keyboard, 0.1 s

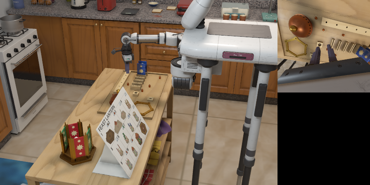R -92 1001 2072, 0 100 -1, -21 1 98, 24. Base. Camera 1181, -1 49 87, 100 2 0

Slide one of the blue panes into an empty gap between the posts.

> d10 f1 w25 e3
